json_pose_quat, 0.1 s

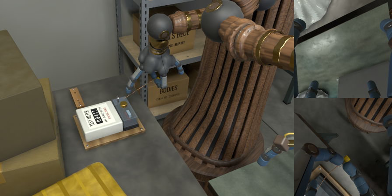R 437 -63 101, -20 -22 -96, 32 91 -27, 4, tips 0 -12 161, 115 0 178, 1 11 161, -115 0 178. L 645 574 265, 0 0 -100, 0 -100 0, 195, tips 0 110 179, 110 0 179, 0 -110 179, -110 0 179. Camera 1132 573 793, -55 -54 -64, -71 71 1
{"right": {"position": [0.437, -0.063, 0.101], "rotation": [0.079, -0.175, -0.973, 0.127], "gripper": 0.004, "thumb": [0.000, -0.012, 0.161], "index": [0.115, 0.000, 0.178], "middle": [0.001, 0.011, 0.161], "ring": [-0.115, 0.000, 0.178]}, "left": {"position": [0.645, 0.574, 0.265], "rotation": [0.000, 1.000, 0.000, -0.001], "gripper": 0.195, "thumb": [0.000, 0.110, 0.179], "index": [0.110, 0.000, 0.179], "middle": [0.000, -0.110, 0.179], "ring": [-0.110, 0.000, 0.179]}}

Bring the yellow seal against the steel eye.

{"right": {"position": [0.441, -0.062, 0.099], "rotation": [0.081, -0.179, -0.970, 0.141], "gripper": 0.000, "thumb": [-0.001, -0.007, 0.158], "index": [0.115, 0.000, 0.177], "middle": [0.003, 0.006, 0.158], "ring": [-0.114, 0.000, 0.178]}, "left": {"position": [0.645, 0.574, 0.264], "rotation": [0.001, 1.000, 0.000, -0.001]}}
